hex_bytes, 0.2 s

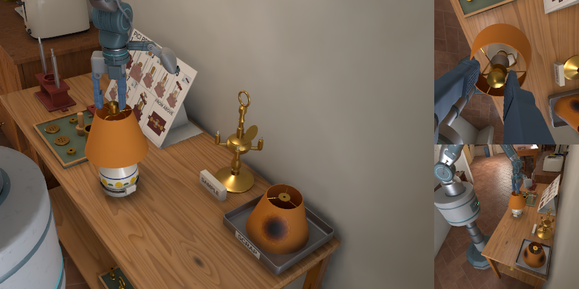R -224 649 1038, 0 100 0, 100 0 9, 42. Base. Camera 948, 4 59 80, 100 -7 0

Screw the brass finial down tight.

85C8088028057FA2CF878800800800
